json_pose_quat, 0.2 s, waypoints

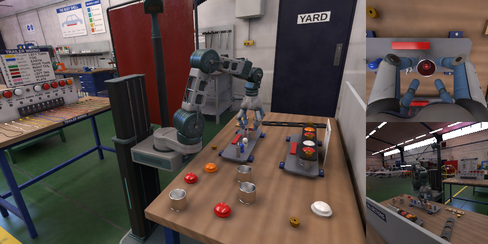R 415 260 99, 0 0 -100, 71 71 0, 64, tips 0 -42 157, 42 0 157, 0 42 157, -42 0 157. Base. Camera 642 -802 524, -48 80 -35, 87 49 -7
{"arm": {"position": [0.415, 0.260, 0.099], "rotation": [0.001, -0.383, -0.924, 0.001], "gripper": 0.064, "thumb": [0.000, -0.042, 0.157], "index": [0.042, 0.000, 0.157], "middle": [0.000, 0.042, 0.157], "ring": [-0.042, 0.000, 0.157]}, "base": [0.000, 0.000, 0.000]}

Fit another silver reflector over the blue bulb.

{"arm": {"position": [0.417, 0.252, 0.109], "rotation": [-0.002, -0.382, -0.924, 0.001], "gripper": 0.067, "thumb": [0.000, -0.044, 0.157], "index": [0.044, 0.000, 0.157], "middle": [0.000, 0.044, 0.157], "ring": [-0.044, 0.000, 0.157]}}
